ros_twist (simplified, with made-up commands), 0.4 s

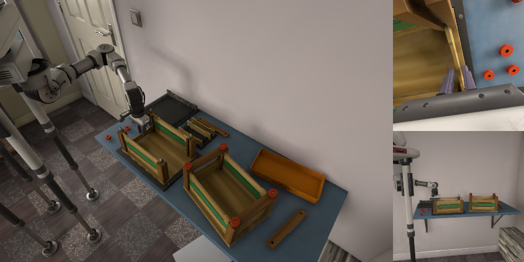R 600 -116 50, 0 -1 -100, -49 87 0, 20. Base. Camera 581 -984 873, 24 67 -70, 94 -33 1

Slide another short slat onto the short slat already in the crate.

twist: {linear: {x: 0.012, y: -0.002, z: 0.194}, angular: {x: 0.00, y: 0.00, z: 0.32}}
gripper: {position: 0.020}
cmd_vel: {linear: {x: 0.000, y: 0.000}, angular: {z: 0.000}}
